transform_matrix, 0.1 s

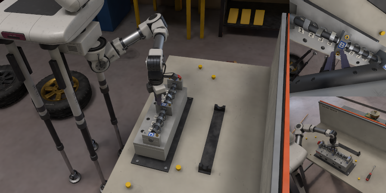R 615 -140 1015, -1 0 -100, 63 -78 0, 17. Base. Camera 1005 -1088 1997, -32 66 -68, 93 34 -11
matrix: 0.775 0.631 -0.007 0.615 0.631 -0.776 -0.002 -0.140 -0.007 -0.003 -1.000 1.015; gripper: 0.017
base: 0.000 0.000 0.000

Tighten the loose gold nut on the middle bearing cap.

matrix: 0.405 0.914 -0.006 0.615 0.914 -0.405 0.000 -0.140 -0.002 -0.005 -1.000 1.015
